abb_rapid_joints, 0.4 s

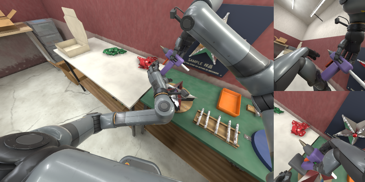R joints 76 43 -43 97 66 -103 82, 624 -68 1099, -18 26 -95, 92 -30 -26, 27, tips 17 24 123, 25 67 125, 6 68 124, -14 67 121. L joints 33 17 -62 110 -57 -92 132, 546 -27 1046, 92 -29 -26, -38 -79 -49, 96, tips 17 13 122, 29 -106 123, 6 -107 125, -18 -107 121. Torso joints 591. Base. Camera 127 17 1344, 65 15 -75, 23 -97 0
T_ROB_R: MoveAbsJ [75.7,43.4,-42.6,96.5,66.2,-103.2,81.5], vmax, fine, tool0;
T_ROB_R: g_MoveTo 26.9;
T_ROB_R: Set_thumb [17.0,24.0,123.2];
T_ROB_R: Set_index [25.4,67.3,124.8];
T_ROB_R: Set_middle [5.6,67.5,124.2];
T_ROB_R: Set_ring [-14.4,67.2,120.7];
T_ROB_L: MoveAbsJ [33.4,17.4,-61.7,109.9,-57.0,-91.6,131.8], vmax, fine, tool0;
T_ROB_L: g_MoveTo 96.0;
T_ROB_L: Set_thumb [16.9,12.7,121.9];
T_ROB_L: Set_index [29.1,-106.0,123.5];
T_ROB_L: Set_middle [5.6,-107.0,124.6];
T_ROB_L: Set_ring [-18.0,-107.0,121.0];
Set_torso [591.5];
Set_base [0.0,0.0,0.0];

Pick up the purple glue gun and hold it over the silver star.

T_ROB_R: MoveAbsJ [75.9,43.1,-42.7,96.3,66.3,-103.3,81.6], vmax, fine, tool0;
T_ROB_R: g_MoveTo 12.0;
T_ROB_R: Set_thumb [25.5,75.9,94.1];
T_ROB_R: Set_index [22.3,34.7,109.4];
T_ROB_R: Set_middle [5.6,51.4,117.7];
T_ROB_R: Set_ring [-14.4,59.7,118.8];
T_ROB_L: MoveAbsJ [33.1,17.8,-61.6,110.2,-57.0,-91.5,131.9], vmax, fine, tool0;
Set_base [0.0,0.0,-5.0];
